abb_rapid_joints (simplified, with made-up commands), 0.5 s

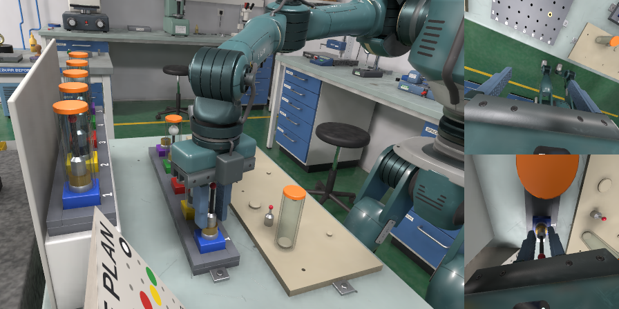R joints 84 2 -97 43 -89 81 -56, 595 -46 924, -1 0 -100, -99 -11 1, 25. L joints -26 130 41 117 126 -81 47, 370 250 1159, 0 0 -100, 0 -100 0, 110. Torso joints 442. Base. Camera 794 304 1213, -49 -76 -42, -86 51 8
T_ROB_R: MoveAbsJ [83.8,2.5,-97.0,42.7,-88.7,80.8,-55.8], v10, fine, tool0;
T_ROB_R: g_MoveTo 24.6;
T_ROB_L: MoveAbsJ [-25.6,130.2,41.1,116.6,125.7,-81.5,46.9], v10, fine, tool0;
T_ROB_L: g_MoveTo 110.0;
Set_torso [441.7];
Set_base [0.0,0.0,0.0];

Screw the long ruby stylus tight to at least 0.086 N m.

T_ROB_R: MoveAbsJ [83.7,2.5,-96.9,42.8,-88.8,80.8,-46.7], v10, fine, tool0;
T_ROB_R: g_MoveTo 8.7;
